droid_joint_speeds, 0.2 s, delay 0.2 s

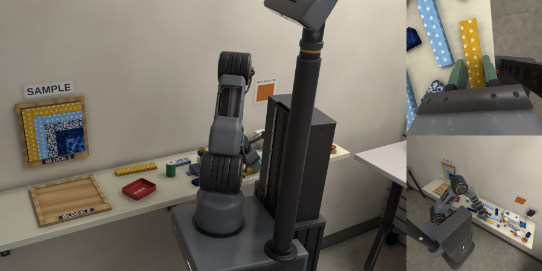R joints 117 32 125 -91 26 -44, -210 -348 908, -56 -13 -82, -23 97 0, 33. Torso joints 545. Base. Camera 434 944 1697, -29 -86 -42, -95 30 4

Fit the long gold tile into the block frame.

[0.00, -0.11, 0.02, 0.16, 0.00, -0.18, 0.72, 0.000, 0.000, 0.000, 0.00]
